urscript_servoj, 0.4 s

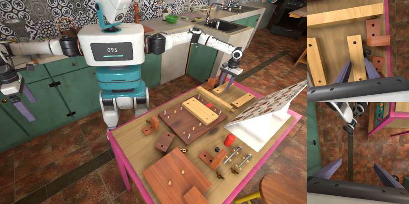R joints 100 85 -85 121 -81 103 -77, 340 -390 175, 0 0 -100, 92 40 0, 128. L joints 93 125 -102 75 91 -80 70, 62 746 36, 0 0 -100, -86 -51 0, 49. Torso joints 381. Base. Camera 882 137 678, -73 8 -68, 9 100 1
servoj([1.7525, 1.4872, -1.4872, 2.1124, -1.4204, 1.7906, -1.3382]) # right
rq_move(0) # right
servoj([1.6160, 2.1815, -1.7759, 1.3030, 1.5908, -1.4025, 1.2291]) # left
rq_move(157) # left
set_torso([0.381])
set_base([0.000, 0.000, 0.0000])

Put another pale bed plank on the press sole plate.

servoj([1.7522, 1.4882, -1.4874, 2.1120, -1.4207, 1.7900, -1.3397]) # right
servoj([1.5800, 2.1909, -1.6964, 1.3189, 1.5954, -1.4550, 1.2336]) # left
rq_move(177) # left
set_base([0.000, 0.000, 0.0001])
